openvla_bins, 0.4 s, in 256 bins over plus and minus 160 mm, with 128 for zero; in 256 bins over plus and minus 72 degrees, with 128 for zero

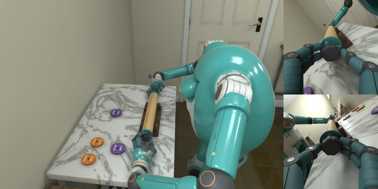R 81 -7 1325, -15 50 -85, -81 43 40, 34, tips 0 -25 146, 12 26 147, -12 26 147. L 19 198 979, 15 -52 84, 76 60 24, 35, tips 0 27 146, 12 -24 147, -12 -25 147. Base. Camera 721, -3 -86 -51

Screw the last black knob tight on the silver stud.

129 128 128 138 92 189 81 128 126 128 128 129 128 128 128 128 128 128 129 118 164 69 83 128 128 128 128 126 128 128 126 128 128 128 128
